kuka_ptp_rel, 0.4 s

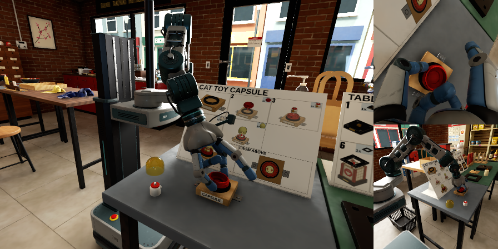R joints -28 91 45 92 -27 22 48, 559 -299 41, 50 -6 -87, -11 -99 0, 49, tips 0 -35 157, 93 0 158, 0 33 158, 24 0 98. Torso joints 559. Base. Camera 688 -718 324, -46 84 -30, 87 49 4

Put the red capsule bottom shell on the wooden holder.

PTP_REL {A1 -0.04, A2 0.00, A3 -0.01, A4 0.05, A5 0.04, A6 -0.06, A7 -0.01}
GRIP(49.5)
SET_thumb({thumb_x 0.0, thumb_y -21.9, thumb_z 3.5})
SET_middle({middle_x 0.0, middle_y 25.8, middle_z 5.3})
